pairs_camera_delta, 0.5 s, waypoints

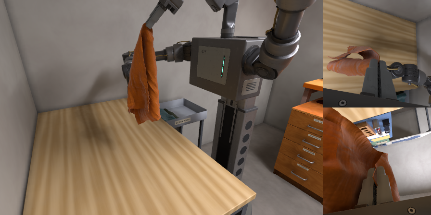R -59 -15 753, 39 62 -68, 91 -16 37, 2. L -40 -281 604, -64 65 42, -28 -70 66, 2. Base. Camera 1320, 0 -92 -39

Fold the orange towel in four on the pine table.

R: position x=-17 y=-20 z=+27 rotation rx=+7.8 ry=-2.4 rz=+2.6 grip=-1 | L: position x=+12 y=+9 z=-8 rotation rx=+9.7 ry=-5.0 rz=-8.6 grip=-2 | base forward=+0 left=+0 turn_left=+0.0
